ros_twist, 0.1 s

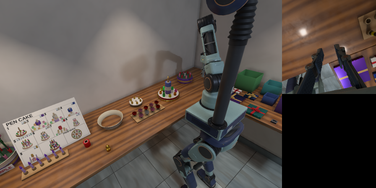R 357 -411 177, 0 -1 -100, -17 -98 1, 34. Base. Camera -317 709 773, 73 -44 -53, -57 -82 -11

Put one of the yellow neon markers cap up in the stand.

twist: {linear: {x: -0.063, y: -0.230, z: -0.007}, angular: {x: 0.00, y: 0.00, z: 0.00}}
gripper: {position: 0.034}
cmd_vel: {linear: {x: 0.000, y: 0.000}, angular: {z: 0.00}}
